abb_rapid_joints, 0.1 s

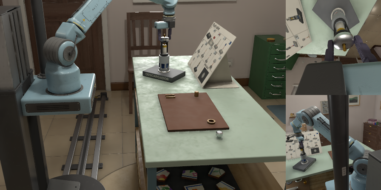R joints -48 48 -28 69 -1 81 68, 579 350 221, 0 0 -100, -95 -32 0, 47. Torso joints 539. Base. Camera 328 -1369 612, 6 92 -39, 100 -7 -1
MoveAbsJ [-48.0,47.6,-27.9,68.8,-1.2,81.4,68.2], vmax, fine, tool0;
g_MoveTo 47.5;
Set_torso [538.5];
Set_base [0.0,0.0,0.0];

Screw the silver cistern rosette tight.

MoveAbsJ [-50.2,48.0,-33.3,70.4,3.0,81.5,84.6], vmax, fine, tool0;
g_MoveTo 46.4;
